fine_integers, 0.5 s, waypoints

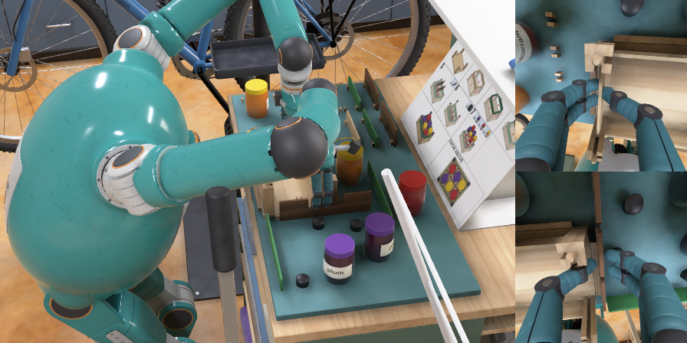R 418 -126 945, 0 -10 -100, 0 -100 10, 12, tips 0 -15 145, 12 13 147, -12 15 146. L 399 99 947, -1 14 -99, 0 -99 -14, 0, tips 0 8 144, 12 -8 146, -12 -8 146. Base. Camera 177 -1278 1935, 8 78 -62, 99 -13 -4
41775,-12617,94514,30430,22,-28,1194,0,-1462,14534,1152,1349,14681,-1151,1535,14637,39927,9898,94746,-30020,-65,153,0,0,787,14412,1152,-778,14582,-1151,-785,14573,0,0,0

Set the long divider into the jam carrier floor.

41783,-12649,94393,30437,24,-15,0,0,-1169,14547,1152,873,14605,-1152,713,14642,39927,9883,93480,-30036,-70,141,0,0,-1712,12892,1151,1225,13474,-1152,1294,13542,-8,17,-1
